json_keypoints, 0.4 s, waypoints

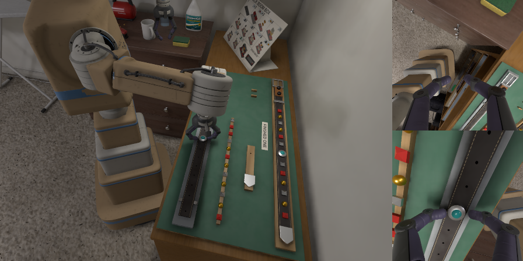R 334 -285 31, 0 0 -100, -98 20 0, 38, tips 0 -28 130, 0 27 131. L 308 236 213, 0 0 -100, 100 1 0, 25, tips 0 21 146, 0 -20 147. Base. Camera 102 -813 757, 23 61 -76, 95 -31 4
{"right": {"points": [334.3, -284.6, 150.5, 362.1, -290.3, 30.5, 305.7, -278.9, 30.6], "thumb": [0.0, -27.6, 129.7], "index": [0.0, 26.6, 130.7]}, "left": {"points": [308.2, 235.8, 333.0, 330.7, 235.9, 212.9, 285.6, 235.6, 213.0], "thumb": [0.0, 21.2, 146.3], "index": [0.0, -20.5, 146.7]}, "base": [0.0, 0.0, 0.000]}

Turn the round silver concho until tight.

{"right": {"points": [334.1, -284.9, 149.0, 361.9, -277.4, 29.1, 306.5, -292.3, 29.0], "thumb": [0.0, -28.1, 129.7], "index": [0.0, 26.0, 130.6]}, "left": {"points": [308.2, 235.6, 332.9, 330.5, 235.9, 212.9, 285.7, 235.6, 212.9], "thumb": [0.0, 21.3, 146.3], "index": [0.0, -20.4, 147.0]}}
